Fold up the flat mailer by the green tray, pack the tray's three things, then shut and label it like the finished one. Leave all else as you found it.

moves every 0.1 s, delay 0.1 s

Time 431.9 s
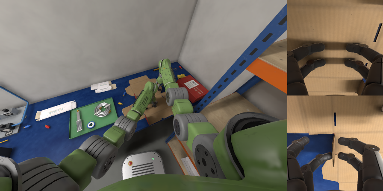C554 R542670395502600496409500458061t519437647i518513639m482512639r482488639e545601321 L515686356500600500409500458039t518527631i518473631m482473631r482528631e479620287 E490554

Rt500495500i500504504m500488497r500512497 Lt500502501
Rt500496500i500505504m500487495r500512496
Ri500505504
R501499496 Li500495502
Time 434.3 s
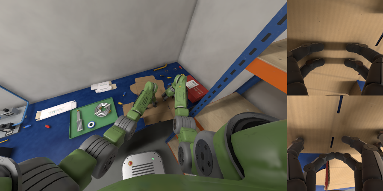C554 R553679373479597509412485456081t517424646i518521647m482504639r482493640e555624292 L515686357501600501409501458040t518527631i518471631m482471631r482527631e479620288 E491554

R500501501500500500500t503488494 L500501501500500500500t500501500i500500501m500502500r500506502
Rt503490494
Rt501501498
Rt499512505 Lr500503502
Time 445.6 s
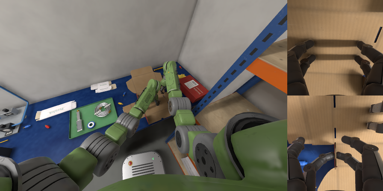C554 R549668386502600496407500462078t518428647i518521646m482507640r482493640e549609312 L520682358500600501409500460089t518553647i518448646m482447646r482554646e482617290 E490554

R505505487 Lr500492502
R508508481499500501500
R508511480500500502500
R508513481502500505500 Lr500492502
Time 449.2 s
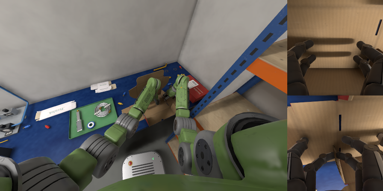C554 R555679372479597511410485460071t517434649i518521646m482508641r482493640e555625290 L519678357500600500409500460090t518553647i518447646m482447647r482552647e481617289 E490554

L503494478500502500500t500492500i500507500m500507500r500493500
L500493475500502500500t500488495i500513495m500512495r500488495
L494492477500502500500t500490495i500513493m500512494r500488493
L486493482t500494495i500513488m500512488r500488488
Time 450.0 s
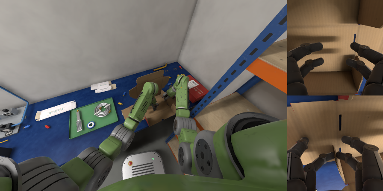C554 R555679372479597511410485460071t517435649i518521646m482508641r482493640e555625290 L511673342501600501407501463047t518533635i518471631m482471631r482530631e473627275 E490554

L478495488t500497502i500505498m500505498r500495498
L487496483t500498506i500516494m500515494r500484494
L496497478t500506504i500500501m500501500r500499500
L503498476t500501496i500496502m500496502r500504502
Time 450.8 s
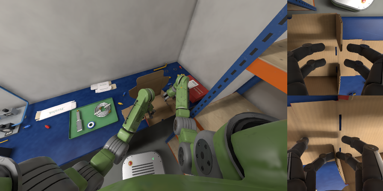C554 R555679372479597511410485460071t517435650i518521646m482508641r482493640e555625290 L507670325500600501407500462040t518529631i518473630m482473631r482527630e469631262 E490554

L501500495
Li500497501r500503501
hold
hold
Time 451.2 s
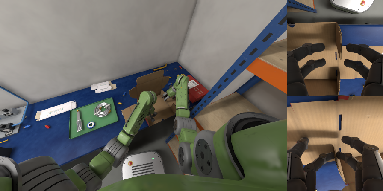C554 R555679372479597511410485460071t517435650i518521646m482508641r482493640e555625290 L508670323500600500407500463039t518528631i518472630m482473630r482528630e469631262 E490554

hold
L500500500
hold
L500500500
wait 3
Re502502501 L500500490500497500500e497498493
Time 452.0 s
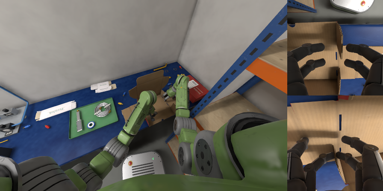C554 R555679372479597511410485460071t517435650i518521646m482508641r482493640e555625290 L508670324500600500407500462039t518528631i518472630m482472631r482528630e469631262 E490554

Re502503501 L501500483500494500500e495497487
L501500487500495500500
L500500495
hold
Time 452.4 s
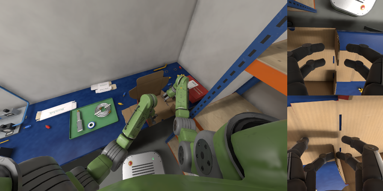C554 R555680373479597511410485460070t517435650i518521646m482508641r482493640e555627290 L509671319500600500410500457039t518528631i518472630m482472631r482528630e467632259 E490554

hold
Lm500507503r500493503
hold
Lm500507503r500493503
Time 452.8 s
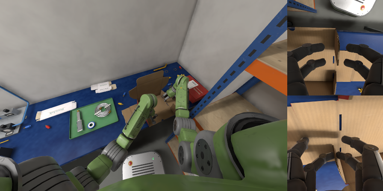C554 R555680373479597511410485460070t517435650i518521646m482508641r482493640e555627290 L509671319500600500410500457039t518528631i518472630m482476633r482524633e467632258 E490554

Lm500507503r500493503
Lm500507503r500493503
Lm500508503r500492503
Lm500508502r500492502
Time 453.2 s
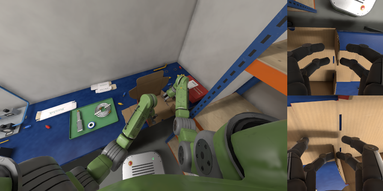C554 R555680373479597511410485460070t517435650i518521646m482508641r482493640e555627290 L509671319500600500410500457039t518528631i518472630m482484637r482516636e467632258 E490554

Lm500508502r500492502
Lm500509501r500491501
Lm500510499r500490499
Lm500511497r500489497
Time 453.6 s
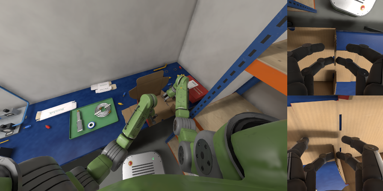C554 R555680373479597511410485460070t517435650i518521646m482508641r482493640e555627290 L509671319500600500410500457039t518528631i518472630m482492639r482508639e467632258 E490554

Lm500512496r500488496
hold
L499503501m500512495r500488495
L498506502
L496506505
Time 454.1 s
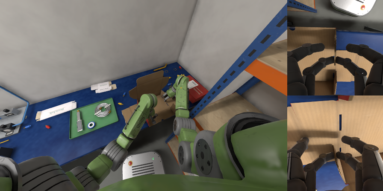C554 R555680373479597511410485460070t517435650i518521646m482508641r482493640e555627290 L509671319500600500410500457039t518528631i518472630m482493640r482507639e467632259 E490554

L494506508
L493507510
L493508510
L494507506
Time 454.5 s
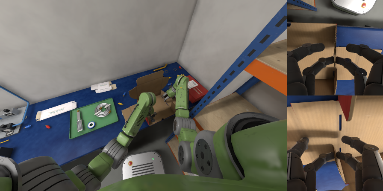C554 R555680373479597511410485460070t517435650i518521646m482508641r482493640e555627291 L507671323500600501410501457039t518528631i518472630m482493639r482507639e468632261 E490554

L496506502
hold
hold
L495507506
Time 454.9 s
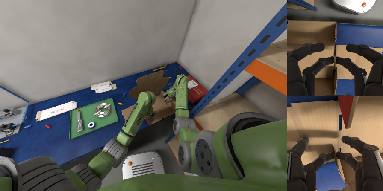C554 R555680373479597511410485460070t517435650i518521646m482508641r482493640e555627291 L507671324500600501410501457039t518528631i518472630m482493639r482507639e468632262 E490554

R497507497498500503500 L492509511
R497506497496497499500 L491510512
R496505497494495495500 L492511512
R493504496493496492500 L493511510
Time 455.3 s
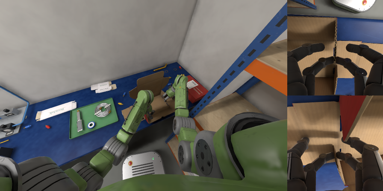C554 R555680372483598508410487458069t517436650i518521646m482508641r482493640e555626291 L505673328500600500410500457039t518528631i518472630m482493639r482507639e468632264 E490554

R490502495492499490500 L494511507
R489500494492500489500t502485494 L494511506
R491500495493500489500t503476491 L494512506
R494501497t502483494 L495515506
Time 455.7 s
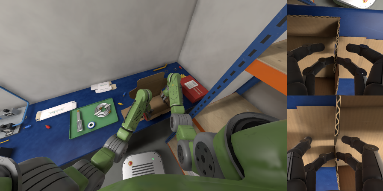C554 R552680370500600497410499457077t518429647i518521646m482507640r482493640e550623295 L503677333500600500410500457039t518528631i518472630m482493640r482507639e468632266 E490554

R498502498498500498500t500498499 L496518506
Rt499504502 L496520505
L497520503
L498514501
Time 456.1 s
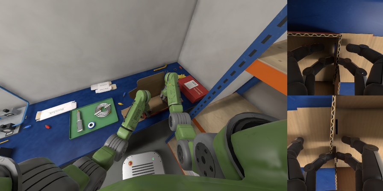C554 R552680370502600496410500457078t518427646i518521646m482507640r482493640e549622295 L501684335500600500410500457039t518528631i518472630m482493640r482507639e467633267 E490554

hold
R499502499
hold
Rt500509500i500490500
Rt500520503i500483493
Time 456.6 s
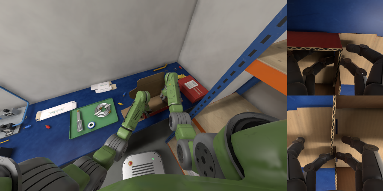C554 R552680370502600496410499457078t518427647i518521646m482507640r482493640e549622296 L501685336500600501410500457039t518528631i518472630m482493639r482507639e467634267 E490554

Rt500536505i500483494
Rt500537501i500483493
Rt500535497i500485491
Rt500532493i500488492
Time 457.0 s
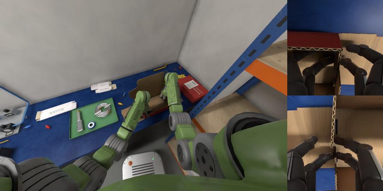C554 R552680370501600496410499457027t518461651i518504641m482507640r482493640e549622296 L501685336500600501410500457039t518528631i518472630m482493639r482507639e467634267 E490554

Rt500526494
Rt500523493i500495496
Rt500525491i500489493
hold
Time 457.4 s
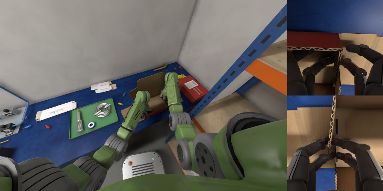C554 R552680370502600496410500457000t518486648i518500637m482507640r482493640e549622296 L501685336500600501410500457039t518528631i518472630m482493639r482507639e467634267 E490554

hold
hold
R499504498 L498501499m500508497r500492497
R499505498 L498499499m500502499r500498499
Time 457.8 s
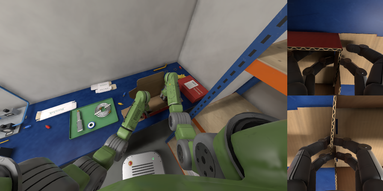C554 R552680370502600496410500457000t518488648i518501637m482507640r482493640e549622296 L501685336500600501410500457039t518528631i518472630m482493639r482507639e467634267 E490554

R500505498 L499499499t500501501i500499500m500500499r500501500
L500495499t500501503i500498500m500499499
R499505498e500495501 L500477500i500497500m500498499r500502499e501500501
L498459499t500502504i500497500m500498499r500502499
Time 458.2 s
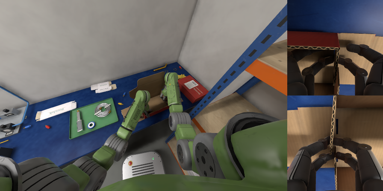C554 R552680370502600496410500457000t518488648i518501637m482507640r482493640e549622296 L501682335500600500410500457041t518529633i518471630m482491640r482509640e467633267 E490554

R498505497 L487457498500500498500t500504506i500496502m500495497r500506497
R497505497 L473466496501501496500t500504503i500498500m500492494r500508494
R495505496 L460484493502502495500t500505501i500501500m500489494r500511494
R495505496 L452500489502503495500t500503498i500503499m500486495r500514495
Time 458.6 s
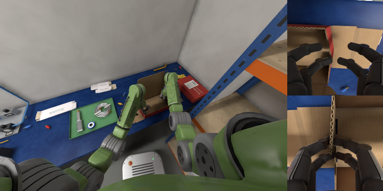C554 R551680370502600496410500457000t518489648i518501637m482507640r482493640e549621295 L491666334506600502409506458049t518533637i518468631m482484634r482516634e462631265 E490554

R495505496 L453514482502507495500t500501496i500504499m500487497r500513497
R496505496 L459523476502511496500t500498495i500503500
R496505496 L463528474501513496500t500497495m500496499r500504499
R497505496 L467526476501513497500t500496497
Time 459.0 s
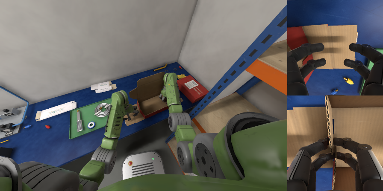C554 R550680369502600496410500457000t518489648i518501637m482507640r482493640e549621295 L473675325514599504405514472045t518533632i518472631m482472631r482528631e454638250 E491554

R498505497 L479516485t500496499
L493505494500502500500t500496500
hold
L501500500
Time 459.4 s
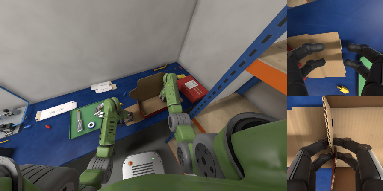C554 R550680369502600496410500457000t518489648i518502637m482507640r482493640e549621294 L467679321516599503404516479040t518528631i518472631m482472631r482528631e452639245 E490554

hold
hold
L501512500
L502522501
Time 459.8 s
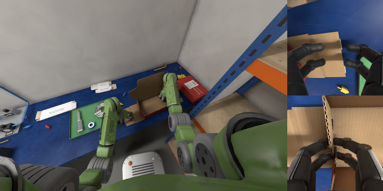C554 R550680369502600496410500457000t518489648i518502637m482507640r482493640e549621294 L467679321515599503404516479040t518528631i518472631m482472631r482528631e452639245 E490554

L502518501
L503510501499500500500
L505504502
L506501502501500500500
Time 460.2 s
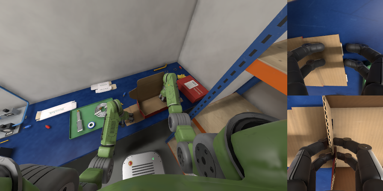C554 R550680369502600496410500457000t518489648i518502637m482507640r482493640e549621294 L469686322515599502404516479040t518528631i518472631m482472631r482528631e452641245 E490554

L504500501503500500500
L502500500505500501500
L501499499511501502500
L501497499516501502500r500497499
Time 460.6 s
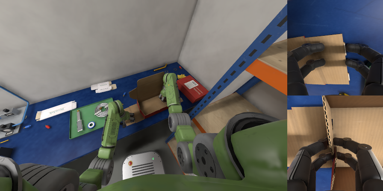C554 R550680369502600496410500457000t518489648i518502637m482507640r482493640e549621294 L470686322514599508403515480040t518528631i518472631m482472631r482530631e452641244 E490554

L501497499515501501500t500501500
L501498499512501501500r500496499
L501498500510501501500r500495499
L501498501510500501500
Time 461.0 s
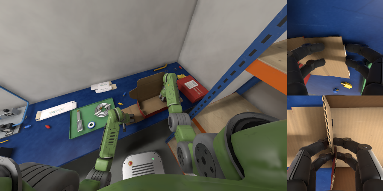C554 R550680369502600496410500457000t518489648i518502637m482507640r482493640e549621295 L470685323512595528403516484040t518528630i518472631m482472631r482531631e451643232 E490554

L502498502507494500500r500494498
L502499503503488498500
L502499504501486497500r500494498
L502499504500486496500r500494498
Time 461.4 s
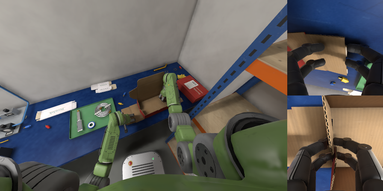C554 R550680369502600496410500457000t518489648i518502637m482507640r482493640e549621295 L470684324508593537406520472041t518529630i518472631m482472631r482529631e450643228 E490554

L502498503498489494500
L501497503495491491500t500498501
L501496503493492490500
L501495503492493490500t500497500
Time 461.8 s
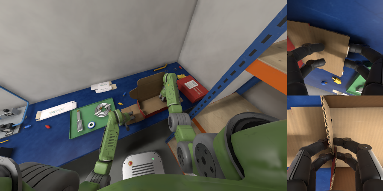C554 R550680369502600496410500457000t518489648i518502637m482507640r482493640e549621295 L470683325513593533413527458042t518530631i518472631m482472631r482527630e451643230 E490554

L503495502493499490500t500497499
L504495501495505491500t500497499
L505495501495508492500t500496498r500499501
L506494501495508492500r500499502
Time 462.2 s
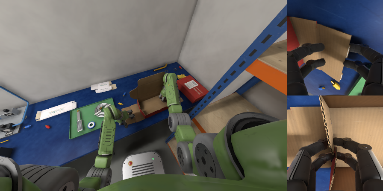C554 R550680369502600496410500457000t518489648i518502638m482507639r482493640e549621295 L471682325526593525417534456041t518529632i518472631m482472631r482526628e452643235 E490554

L505496501496505495500r500500503
L503499501498502498500t500497498
Lt500501500
Lr500501500
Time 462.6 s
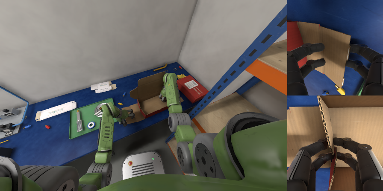C554 R550680369502600496410500457000t518489648i518502638m482507639r482493639e548621294 L473681325532593519417538459038t518526630i518472631m482472631r482526631e451643239 E490554

hold
Lt500501500
L500499499r500501499
L502495499500503498500
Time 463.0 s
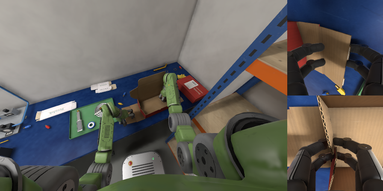C554 R550680369502600496410500457000t518489648i518502638m482507639r482493639e549621294 L473680325532593519417538459040t518528630i518472631m482472631r482528631e451643239 E490554

L505490500500508494500
L507485503500505494500
L508482505500498496500
L512478505501496499500
